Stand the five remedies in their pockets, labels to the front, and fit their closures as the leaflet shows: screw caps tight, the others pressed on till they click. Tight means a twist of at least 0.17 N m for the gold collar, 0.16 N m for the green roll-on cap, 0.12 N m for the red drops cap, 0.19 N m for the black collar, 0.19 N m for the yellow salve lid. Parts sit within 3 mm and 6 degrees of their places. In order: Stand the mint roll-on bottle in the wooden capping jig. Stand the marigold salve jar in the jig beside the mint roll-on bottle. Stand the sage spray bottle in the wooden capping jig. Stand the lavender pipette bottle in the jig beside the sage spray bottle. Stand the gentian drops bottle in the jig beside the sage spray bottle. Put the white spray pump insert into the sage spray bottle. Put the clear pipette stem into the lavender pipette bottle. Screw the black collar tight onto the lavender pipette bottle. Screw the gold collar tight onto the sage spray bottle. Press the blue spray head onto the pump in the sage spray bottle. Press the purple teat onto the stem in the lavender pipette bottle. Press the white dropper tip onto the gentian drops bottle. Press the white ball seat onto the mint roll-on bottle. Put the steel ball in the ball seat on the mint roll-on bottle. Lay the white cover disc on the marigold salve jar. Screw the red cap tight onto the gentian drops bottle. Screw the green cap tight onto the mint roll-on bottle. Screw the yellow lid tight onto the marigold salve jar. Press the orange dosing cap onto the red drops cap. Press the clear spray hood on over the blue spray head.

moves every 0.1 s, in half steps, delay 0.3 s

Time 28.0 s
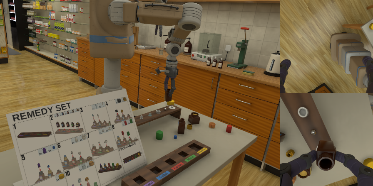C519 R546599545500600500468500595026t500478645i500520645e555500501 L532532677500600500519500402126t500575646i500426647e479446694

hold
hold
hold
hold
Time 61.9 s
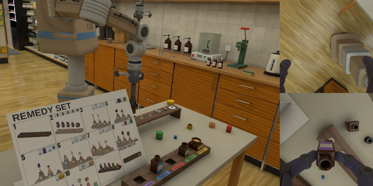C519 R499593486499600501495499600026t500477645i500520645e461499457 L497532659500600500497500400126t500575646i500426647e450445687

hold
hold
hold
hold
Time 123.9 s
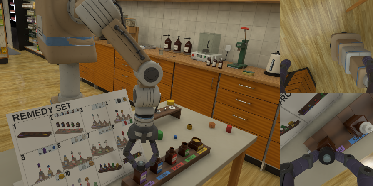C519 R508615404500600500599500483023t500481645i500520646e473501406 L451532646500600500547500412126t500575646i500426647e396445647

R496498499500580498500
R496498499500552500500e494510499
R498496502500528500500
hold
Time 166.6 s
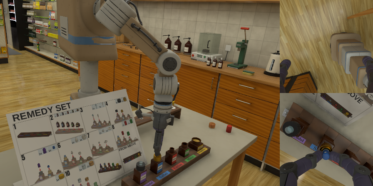C519 R523609418500600500525500597010t500486646i500512646e483502423 L472532666500600500548500412126t500575646i500426647e417445666

R496460522500494500500t500488501i500512501
R497464544500488500500t500492501i500510501
R499476573500474500500i500505501
R501488598502460500500
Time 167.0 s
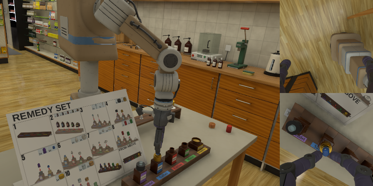C519 R523605419500600500524500597021t500480645i500517645e480500422 L472532666500600500548500412126t500575646i500426647e417445666

R501494615502450500500e534506505
R503496619500446500500e549510508
R502498621500444500500e570512516
R502498623502444502500
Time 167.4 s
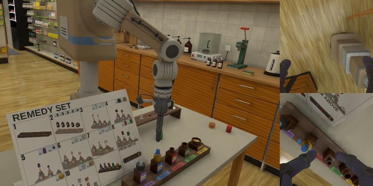C519 R523601437500600500501500600033t500475646i500525647e483499423 L472532666500600500548500412126t500575646i500426647e417445666

R505498626502442502500
R508496622502444500500
R510496620502444500500
R511496618502444500500
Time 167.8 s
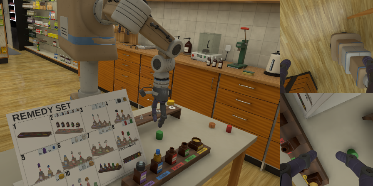C519 R525601467500600499454500589033t500475646i500525647e502502428 L472532666500600500548500412126t500575646i500426647e417445666

R505498609500444500500e602510592
R495498595500446500500e583506594
R490500578500448500500
R488504561502452500500
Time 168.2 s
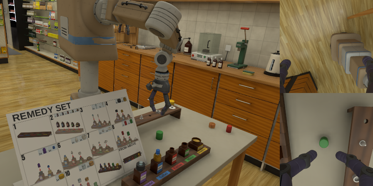C519 R527601489500600500425500566033t500475646i500525647e526505446 L472532666500600500548500412126t500575646i500426647e417445666

R490508541502464500500
R491510523502476500500
R494506509
R498500502500498498500
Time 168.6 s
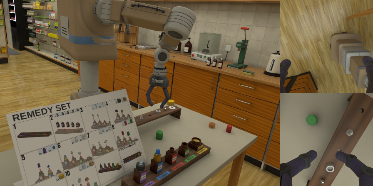C519 R525602506500600499405500531033t500475646i500525647e536507461 L472532666500600500548500412126t500575646i500426647e417445666

hold
R498498500500500500500
hold
hold
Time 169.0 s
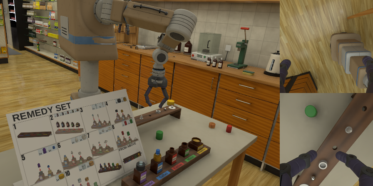C519 R525603507500600500404500526033t500475646i500525647e537508462 L472532666500600500548500412126t500575646i500426647e417445666

B495505494
B486513483
B476521472
B469527464
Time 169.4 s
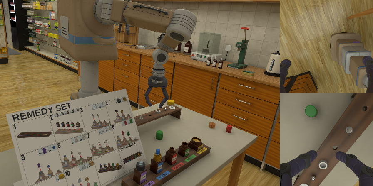C519 R525603507500600500404500526033t500475646i500525647e535508462 L472532666500600500548500412126t500575646i500426647e417445667

B464532458
B461535454
B462534455
B464532458
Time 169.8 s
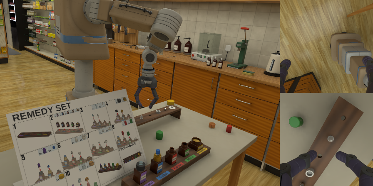C519 R505603502500600500406500535033t500475646i500525647e508508456 L467532666500600500539500408126t500575646i500426647e411445673

B471525467
B478519475
B488511486
hold
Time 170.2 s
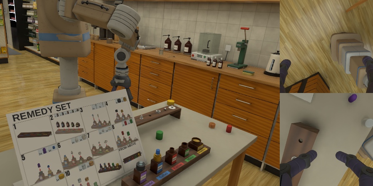C519 R478603500500600500412500547033t500475646i500525647e477508453 L460532667500600500527500404126t500575646i500426647e408445679

hold
hold
hold
hold
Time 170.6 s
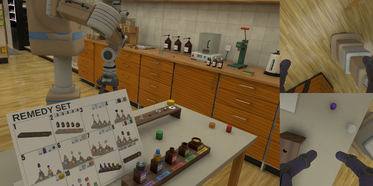C519 R470603500500600500413500550033t500475646i500525647e470508453 L460533667500600500524500403126t500575646i500426647e407445681

hold
hold
hold
R493510493
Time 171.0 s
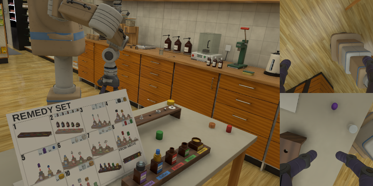C519 R470603499500600500413500550033t500475646i500525647e470508453 L459532667500600500524500403126t500575646i500426647e406445681

R483526482
R474542468500498500500
R464556456
R456556446500498498500
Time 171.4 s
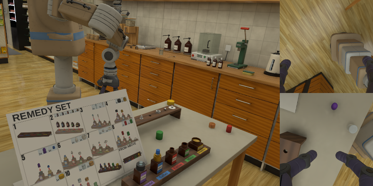C519 R470605498499600500413500550033t500475646i500525647e469509451 L459532667500600500524500403126t500575646i500426647e406445681

R449548439
R448532445
R454518456
R470514476500498498500
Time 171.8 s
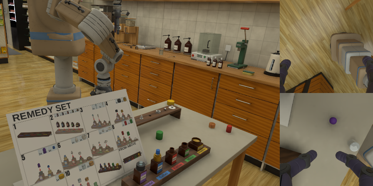C519 R462617488500600500413500549033t500475646i500525647e458514443 L459532667500600500524500403126t500575646i500426647e406445681

R484516489
R495510497
hold
R498498502
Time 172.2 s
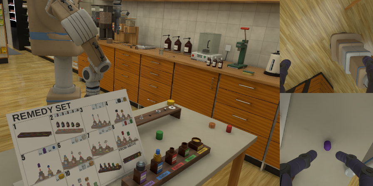C519 R454622480500600500412501548033t500475646i500525647e452514439 L459532667500600500524500403126t500575646i500426647e406445681

hold
hold
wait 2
R496498501
hold
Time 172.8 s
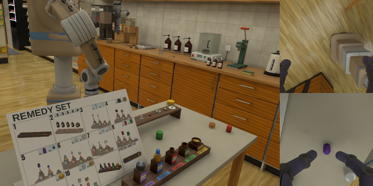C519 R453624480500600500412501548033t500475646i500525647e451514439 L459532667500600500524500403126t500575646i500426647e406445681

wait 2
R499510504500500502500t500502499i500497499
R501524506t500506499i500491498
R501530504t500502500i500497500
R500528500t500505499i500493498
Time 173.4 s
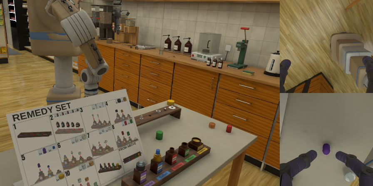C519 R453624480500600500412500548033t500475646i500525647e452515440 L459532667500600500524500403126t500575646i500426647e406445681

R498520500t500504501i500498501
R498510502i500497501
Rt500503501
Rt500505500i500496501
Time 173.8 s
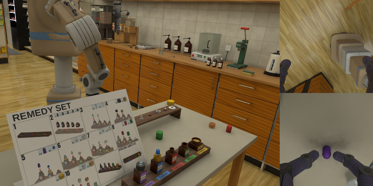C519 R454631480499600500412500548020t500481645i500517645e454519442 L459532667500600500524500403126t500575646i500426647e406445681

Rt500506500i500495500
Rt500506500i500495500
Rt500503499i500495498
R498494500t500508496i500487495
